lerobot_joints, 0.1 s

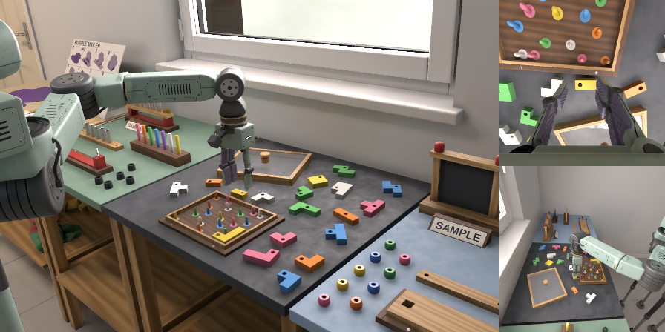R joints -52 100 90 100 80 89 128, 736 13 55, -1 0 -100, -7 100 0, 48. Torso joints 604. Base. Camera -33 -834 590, 63 66 -40, 70 -71 -8
{"j1.pos": -52.1, "j2.pos": 99.6, "j3.pos": 89.6, "j4.pos": 100.2, "j5.pos": 80.0, "j6.pos": 88.9, "j7.pos": 128.2, "grip.pos": 40, "t1.pos": 604.0, "forward.pos": 0.0, "left.pos": 0.0, "turn_left.pos": 0.0}

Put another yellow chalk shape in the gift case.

{"j1.pos": -51.9, "j2.pos": 99.0, "j3.pos": 90.4, "j4.pos": 99.5, "j5.pos": 81.0, "j6.pos": 88.2, "j7.pos": 128.5, "grip.pos": 40, "t1.pos": 604.0, "forward.pos": -0.1, "left.pos": 0.1, "turn_left.pos": 0.0}
